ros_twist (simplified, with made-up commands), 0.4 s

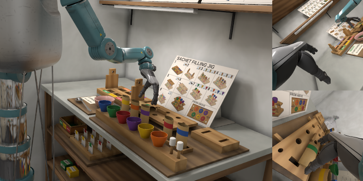R 296 -524 93, -20 18 -96, -65 -76 0, 96, tips 15 -12 123, 22 106 124, 4 106 125. L 465 101 231, 27 -44 -86, -45 73 -51, 96, tips 15 12 123, 21 -106 124, 4 -106 125. Base. Camera -1029 -821 495, 93 25 -26, 28 -96 7

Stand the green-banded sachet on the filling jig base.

right_twist: {linear: {x: -0.015, y: -0.023, z: 0.046}, angular: {x: 0.26, y: -0.29, z: -0.05}}
right_gripper: {position: 0.074}
right_thumb: {thumb_x: -0.002, thumb_y: 0.039, thumb_z: 0.002}
right_index: {index_x: -0.002, index_y: -0.040, index_z: 0.003}
right_middle: {middle_x: 0.000, middle_y: -0.037, middle_z: -0.001}
left_twist: {linear: {x: 0.000, y: 0.000, z: 0.000}, angular: {x: 0.00, y: 0.00, z: 0.00}}
left_gripper: {position: 0.096}
left_thumb: {thumb_x: 0.000, thumb_y: 0.000, thumb_z: 0.000}
left_index: {index_x: 0.000, index_y: 0.000, index_z: 0.000}
left_middle: {middle_x: 0.000, middle_y: 0.000, middle_z: 0.000}
cmd_vel: {linear: {x: 0.000, y: 0.000}, angular: {z: 0.000}}
